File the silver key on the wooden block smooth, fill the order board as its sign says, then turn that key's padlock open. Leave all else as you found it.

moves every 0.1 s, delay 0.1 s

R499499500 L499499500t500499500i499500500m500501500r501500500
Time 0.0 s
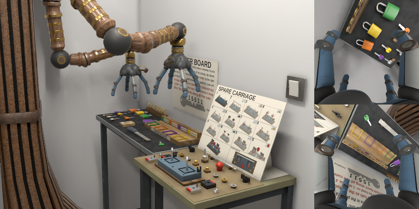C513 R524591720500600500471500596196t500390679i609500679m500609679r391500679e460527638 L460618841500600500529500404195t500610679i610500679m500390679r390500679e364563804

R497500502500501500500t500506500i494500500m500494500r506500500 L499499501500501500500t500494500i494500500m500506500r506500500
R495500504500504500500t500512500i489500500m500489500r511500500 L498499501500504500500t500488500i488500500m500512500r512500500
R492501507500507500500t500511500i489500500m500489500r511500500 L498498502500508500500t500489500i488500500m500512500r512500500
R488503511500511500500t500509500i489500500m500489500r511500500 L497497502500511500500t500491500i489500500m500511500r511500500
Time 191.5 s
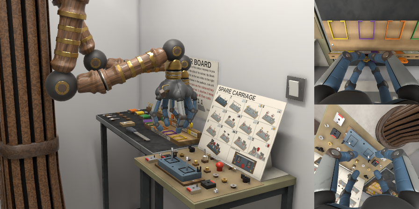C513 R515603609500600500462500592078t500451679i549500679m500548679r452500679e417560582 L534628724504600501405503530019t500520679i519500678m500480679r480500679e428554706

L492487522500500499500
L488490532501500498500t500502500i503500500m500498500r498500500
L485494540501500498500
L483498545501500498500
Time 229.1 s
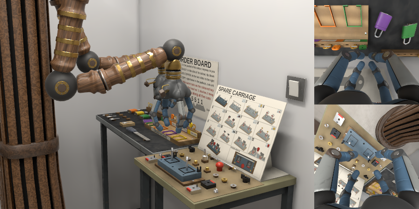C513 R515603609500600500462500592078t500451679i549500679m500548679r452500679e417560582 L513623782513599506405511531023t500521679i522500679m500478679r478500679e418556717

L481500548502500498500
L481500548
L480502548502499499500
L481503548502499498500e508492518
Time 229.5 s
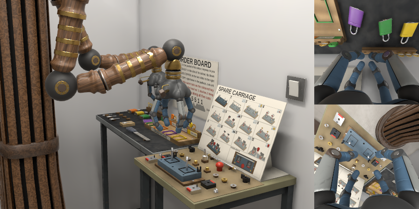C513 R515603609500600500462500592078t500451679i549500679m500548679r452500679e417560582 L506623801515599507406512531023t500521679i522500679m500478679r478500679e419554723

L481505547e508491520
L481505546502500499500
L482506543502500499500
L486510534
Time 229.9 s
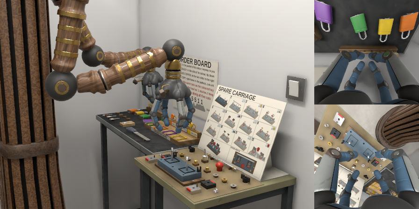C513 R515603609500600500462500592078t500451679i549500679m500548679r452500679e417560582 L497627824517598508406514531023t500521679i522500679m500478679r478500679e422549735

L490513524501500499500
L494515512
L497515503
L499512499
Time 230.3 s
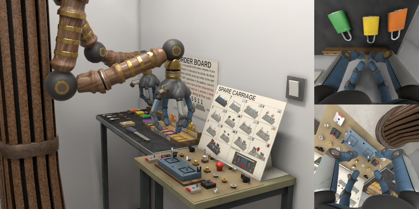C513 R514603610500600500462500592078t500451679i549500679m500548679r452500679e417560582 L494633831518598508406515531023t500521679i522500679m500478679r478500679e423547740

L500507499
L500503499
hold
hold
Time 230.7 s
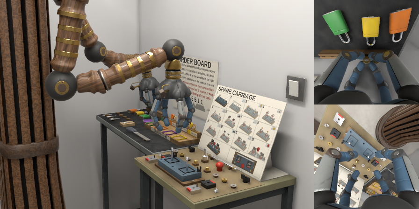C513 R514603609500600500462500592078t500451679i549500679m500548679r452500679e417560582 L494636831518598509406515531023t500521679i522500679m500478679r478500679e423546741

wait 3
L500498497
hold
L500498498
hold
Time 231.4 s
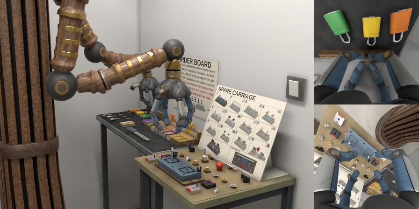C513 R514603609500600500462500592078t500451679i549500679m500548679r452500679e417560582 L494636831518598509406515531023t500521679i522500679m500478679r478500679e423547740

hold
Lt500497500i498500500m500503500r503500500
Lt500495500i496500500m500505500r505500500
Lt500495500i496500500r506500500
Lt500495500i495500500m500505500r506500500
Lt500495500i495500500m500505500r506500500
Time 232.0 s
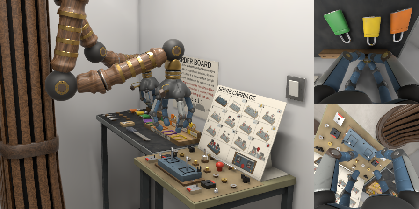C513 R514603609500600500462500592078t500451679i549500679m500548679r452500679e417560582 L494636831518598509406515531014t500517679i518500679m500482679r483500679e423547740

Lt500495500i495500500m500505500r506500500
Lt500494500i495500500m500506500r507500499
Lt500500499i494500500m500501500r501500499
Lt500496497i494500497m500506496r508501496
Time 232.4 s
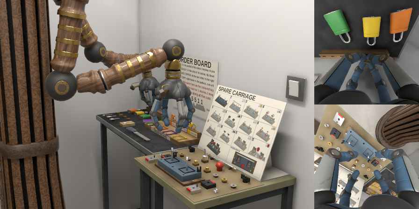C513 R514603609500600500462500592078t500451679i549500679m500548679r452500679e417560582 L494636831518598509406515531006t500512680i514500680m500486680r487499681e423547740

Lt500490493i487500491m500515490r516501490
Lt500484491i481499486m501522486r523501485
Lt500484491i481499487m501522486r523501485
hold
